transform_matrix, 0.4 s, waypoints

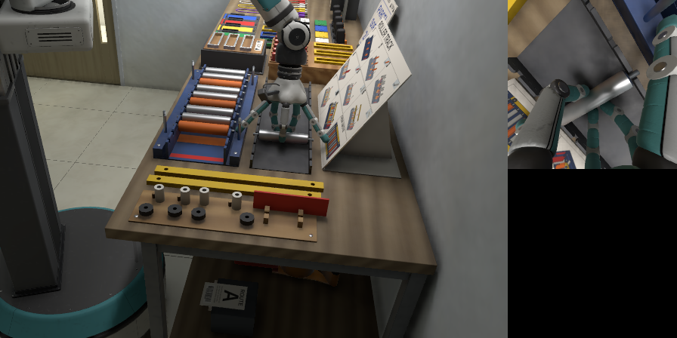R 612 -273 829, -8 -19 -98, 36 91 -21, 26, tips 0 -21 146, 111 -36 131, 11 17 146, -11 18 146, -109 -35 133. Base. Camera 221 -1242 1425, 26 78 -56, 96 -27 6
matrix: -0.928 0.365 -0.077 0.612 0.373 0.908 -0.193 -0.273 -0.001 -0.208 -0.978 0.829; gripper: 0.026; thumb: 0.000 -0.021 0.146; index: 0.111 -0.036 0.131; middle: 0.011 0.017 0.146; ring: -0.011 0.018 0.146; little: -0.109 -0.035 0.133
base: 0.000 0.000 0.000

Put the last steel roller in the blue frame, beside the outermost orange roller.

matrix: -0.928 0.366 -0.072 0.606 0.373 0.909 -0.186 -0.272 -0.003 -0.200 -0.980 0.884; gripper: 0.008; thumb: 0.000 0.000 0.133; index: 0.101 -0.033 0.139; middle: 0.003 0.002 0.137; ring: -0.004 0.002 0.137; little: -0.101 -0.033 0.139
